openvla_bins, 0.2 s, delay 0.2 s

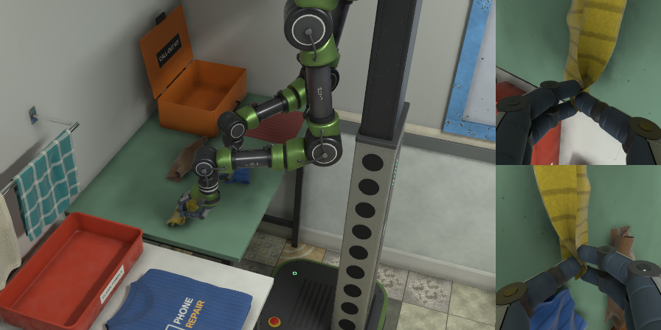R -122 37 2149, -56 52 65, -76 -64 -14, 0, tips 0 -6 142, 12 7 145, -12 7 145. L -194 151 1998, -56 52 65, 76 64 15, 0, tips 0 5 142, 12 -7 145, -12 -7 145. Base. Camera 1401, 1 -80 -60

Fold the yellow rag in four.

138 137 131 129 127 130 0 128 128 128 128 128 128 128 128 128 138 136 130 129 127 130 0 128 128 128 128 128 128 128 128 128 128 128 128
